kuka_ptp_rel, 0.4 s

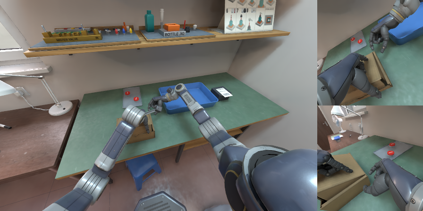R joints 25 59 -43 39 91 -80 -25, 603 -120 87, -42 57 -70, 81 59 0, 24, tips 15 18 125, 16 71 125, 7 43 74, -10 40 66, -22 39 60. L joints -10 38 -35 93 3 -93 50, 500 -58 107, -3 -18 -98, -100 0 3, 75, tips 15 13 123, 15 -111 122, 6 -44 75, -10 -40 66, -22 -39 60. Torso joints 557. Base. Head -16 44. Camera 113 -23 622, 69 -20 -70, -28 -96 0

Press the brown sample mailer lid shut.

R: PTP_REL {A1 2.25, A2 2.48, A3 1.07, A4 0.73, A5 0.08, A6 -3.77, A7 1.33}
R: GRIP(26.0)
R: SET_index({index_x -1.1, index_y 1.1, index_z 0.0})
L: PTP_REL {A1 -0.49, A2 1.42, A3 0.68, A4 1.43, A5 0.57, A6 -2.77, A7 -0.08}
L: GRIP(71.3)
L: SET_index({index_x 0.6, index_y 2.8, index_z 1.0})
